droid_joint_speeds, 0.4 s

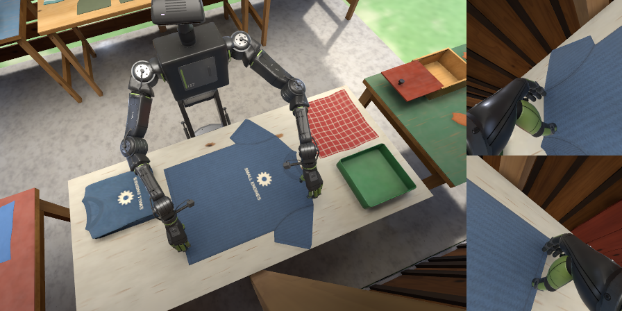R joints 59 32 -56 52 48 -50 19, 679 -307 43, 0 0 -100, 100 -2 0, 64, tips 14 7 125, 21 86 126, 4 87 125, -12 87 122, -27 88 109. L joints 66 34 -70 54 56 -48 24, 682 295 59, 0 0 -100, -100 0 0, 64, tips 15 -7 124, 21 -86 126, 4 -86 125, -12 -88 122, -28 -90 109. Torso joints 442. Base. Camera 886 -105 1138, -42 12 -90, 36 93 -4

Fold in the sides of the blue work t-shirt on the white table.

[-0.01, -0.01, 0.00, -0.03, 0.00, 0.03, -0.01, 0.33, 0.000, 0.000, 0.000, 0.000, 0.000, 0.000, 0.000, 0.000, 0.000, 0.000, 0.000, 0.000, 0.000, 0.000, 0.000, -0.06, -0.07, 0.01, -0.17, 0.01, 0.12, -0.09, 0.33, 0.000, 0.000, 0.000, 0.000, 0.000, 0.000, 0.000, 0.000, 0.000, 0.000, 0.000, 0.000, 0.000, 0.000, 0.000, 0.000, 0.000, 0.000, 0.000]
